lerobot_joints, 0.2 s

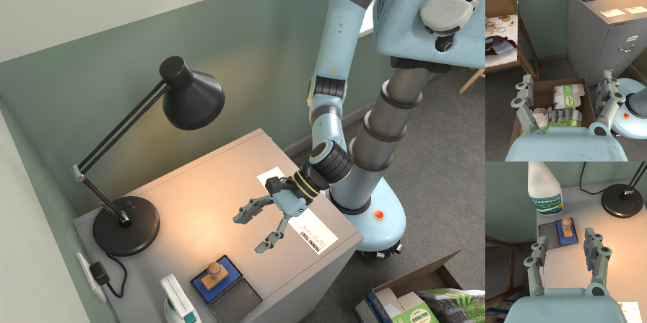R joints 18 1 95 -36 -77 -133, 573 -378 166, 50 -58 -64, -77 -64 -1, 64. L joints 2 36 70 -72 69 -102, 447 340 69, 43 -81 -40, -89 -45 -5, 104. Torso joints 455. Camera 923 -366 876, -60 -7 -79, -18 98 5
{"right_j1.pos": 18.1, "right_j2.pos": 0.6, "right_j3.pos": 95.3, "right_j4.pos": -36.2, "right_j5.pos": -76.9, "right_j6.pos": -132.6, "right_grip.pos": 62, "left_j1.pos": 2.2, "left_j2.pos": 36.2, "left_j3.pos": 69.9, "left_j4.pos": -71.6, "left_j5.pos": 69.3, "left_j6.pos": -102.1, "left_grip.pos": 100, "t1.pos": 455.2}

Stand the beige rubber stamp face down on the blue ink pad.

{"done": true}
